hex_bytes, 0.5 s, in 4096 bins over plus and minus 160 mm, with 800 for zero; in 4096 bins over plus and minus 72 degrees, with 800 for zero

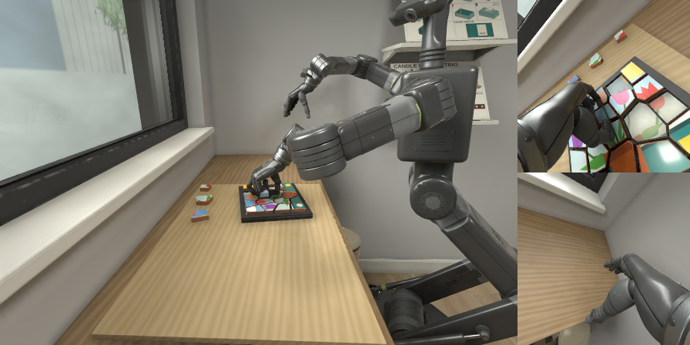R 161 140 1236, 0 100 1, -76 0 65, 96, tips 15 -12 123, 21 106 124, 4 106 125, -13 107 122, -28 104 102. L 9 359 850, 0 100 0, 100 0 1, 16, tips 18 -25 107, 17 -67 109, 6 -44 63, -10 -43 56, -22 -41 51. Base. Camera 395, -1 31 95, 100 3 0

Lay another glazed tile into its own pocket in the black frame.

8037FA7FD8008008000008008008008008008008008008008008008008008008008797396D7800801807C2F7F483F8017F37AB7FB8007FC859806816856807821834800800800
